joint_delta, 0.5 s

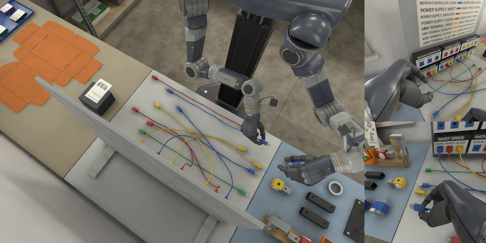R joints -48 23 -32 89 -20 -71 104, 305 277 77, -1 67 -74, 99 -9 -9, 1, tips 15 36 124, 16 59 125, 7 45 63, -10 42 56, -22 42 51. L joints 77 53 -37 90 95 -100 -6, 424 356 271, -3 -62 -79, -95 26 -17, 12, tips 14 -28 124, 15 -66 126, 6 -43 74, -10 -40 66, -22 -39 60. Torso joints 530. Base. Camera 739 180 1056, -31 -23 -92, -54 84 -3

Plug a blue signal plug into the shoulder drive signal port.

R589511631567657481562499t502515495i502486494m500500500r500500500l501500500 L500500500500500500500499t500501499i500500500m500500500r500500500l501500499
